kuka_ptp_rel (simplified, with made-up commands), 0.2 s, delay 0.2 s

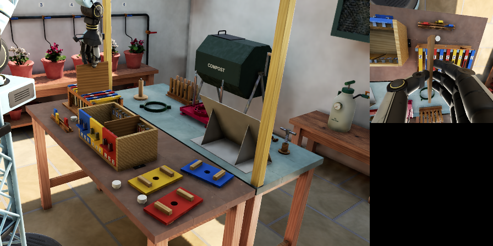R joints 4 31 -6 106 13 40 -72, 723 -71 344, 10 8 -99, 60 79 13, 2, tips 0 -15 175, 30 11 178, 0 11 178, -30 11 178. Torso joints 618. Base. Camera -967 -970 832, 90 20 -40, 25 -97 7

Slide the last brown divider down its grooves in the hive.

PTP_REL {A1 3.46, A2 -2.33, A3 -0.22, A4 4.02, A5 0.39, A6 -1.50, A7 -4.33}
GRIP(0.6)
